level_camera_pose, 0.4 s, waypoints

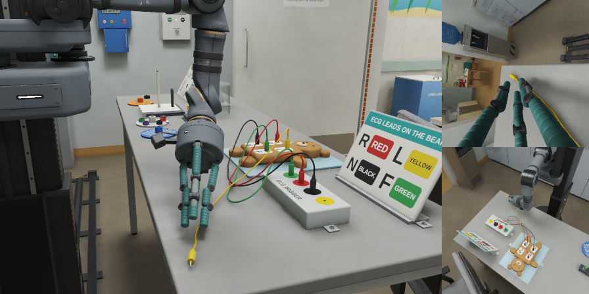R -48 336 646, -3 57 -82, -85 41 31, 24. Base. Camera 1232, 0 30 95, 100 0 0
R488584411497557418415541531024 B500500500

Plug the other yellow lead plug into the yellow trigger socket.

R488588399497557418414540531024
